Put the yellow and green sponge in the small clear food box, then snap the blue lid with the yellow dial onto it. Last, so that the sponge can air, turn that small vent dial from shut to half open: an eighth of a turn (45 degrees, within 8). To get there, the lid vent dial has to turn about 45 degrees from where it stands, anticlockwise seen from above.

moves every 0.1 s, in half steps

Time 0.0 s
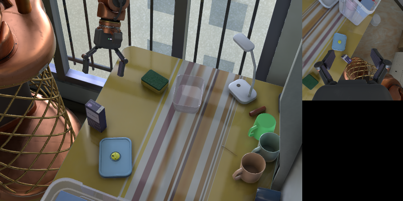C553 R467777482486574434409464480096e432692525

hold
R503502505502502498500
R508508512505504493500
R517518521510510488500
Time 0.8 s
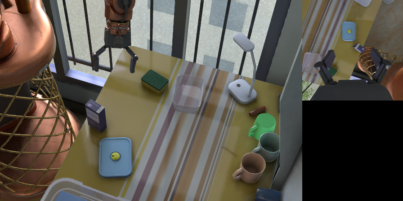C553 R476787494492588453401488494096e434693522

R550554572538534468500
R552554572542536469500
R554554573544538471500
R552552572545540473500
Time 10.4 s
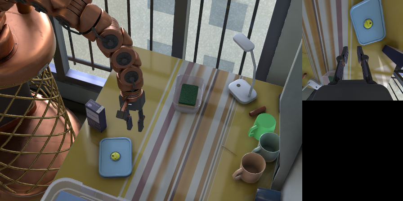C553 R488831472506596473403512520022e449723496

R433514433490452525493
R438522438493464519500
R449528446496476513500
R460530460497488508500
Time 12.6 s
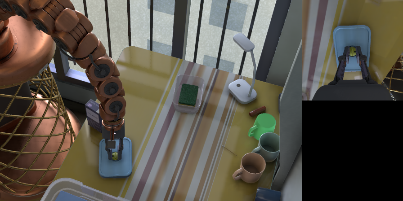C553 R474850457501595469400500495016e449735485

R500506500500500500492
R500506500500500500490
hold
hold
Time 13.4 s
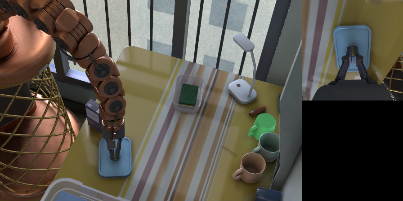C553 R473850457501595469400500495004e449735485

hold
R506488503
R509468508
R518438515
R526422525500502500500
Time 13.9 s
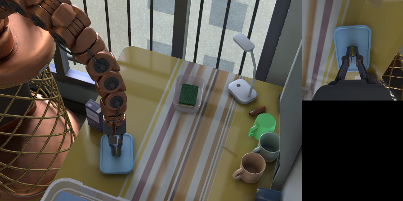C553 R476843459502595469400500495004e447730487

R537420541502504500500e489450528
R551426554500504500500e503458543
R563444566500506502500
R573464572500508502500
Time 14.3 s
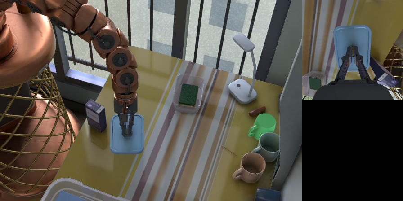C553 R486827469501595469400501498004e448721495

R577484579500510502500
R577494579500510500500
R577500581500510500500
R577500579500510498500
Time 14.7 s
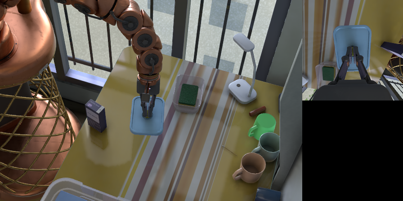C553 R502825485497595470400499506004e461723511

R577502579498510498500
R578500577498510498500
R580500577500508498500
R576504576500508500500
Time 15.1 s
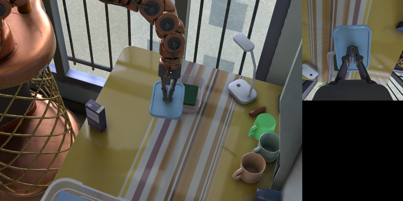C553 R517825500496595470401500513004e474730529

R570510573498506500500e548558584
R565514566498504500500e542562574
R548514549e531550552
R531512530500502498500e519536532
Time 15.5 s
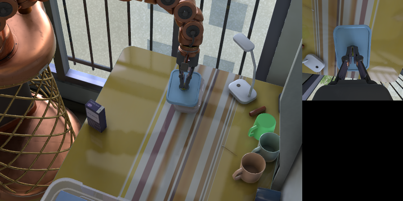C553 R532827515494595469401499517004e483742544

R514506515
hold
R500500500
hold
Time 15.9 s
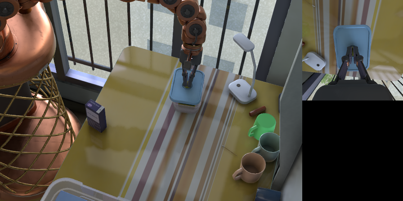C553 R534828518495595470402500517004e484745546

R500502500
R500514500503500496500
R501526504504498491500
R499530504504498489500
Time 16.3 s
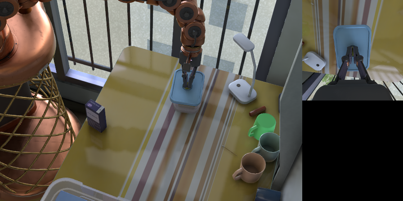C553 R535831518496595471401501517004e484745545

R499528506506500489500
R499520504
R502512502
R502508502
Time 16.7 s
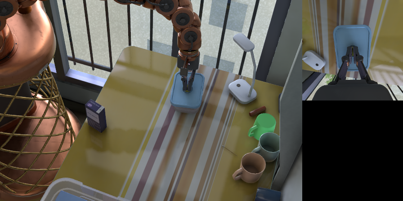C553 R535836519502596473402507517004e483745544

R506502503
R509500506
R509500506
R506502501497500506500
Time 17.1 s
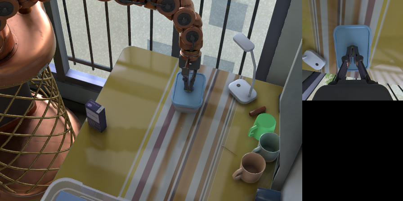C553 R536837520502596473402507517004e484747545

R504506501494500511500
R502512502494500511500
R502512502495498507500
R500514498
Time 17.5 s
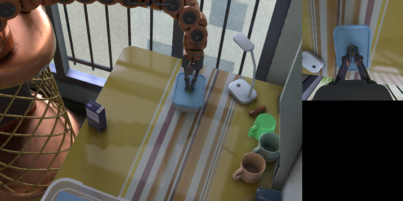C553 R537838520496595470401501517004e487753548

R498520498
R498526498
R498532498
hold
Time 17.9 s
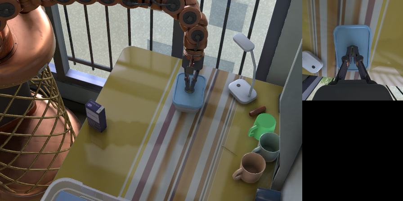C553 R537838520496595469401501516004e487754548

R497532495
hold
hold
R498520498
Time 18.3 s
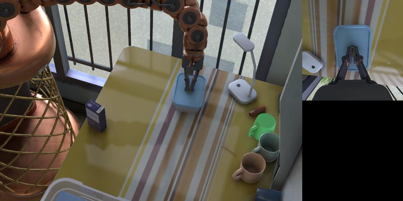C553 R537839520496595469401501516004e487754548

R498508498
R498498498
R498490498
R498488502
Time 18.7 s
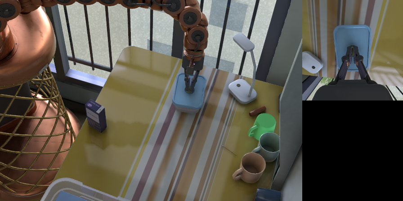C553 R537838520495595469401500516004e487753548

hold
hold
hold
R500506500
R500514498e499516504
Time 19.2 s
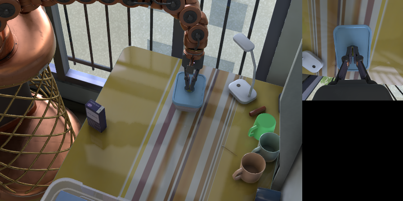C553 R537837520495595469401500516004e487752548

R498518498
R498516500
R498516498500494500500
R498516498500484502500
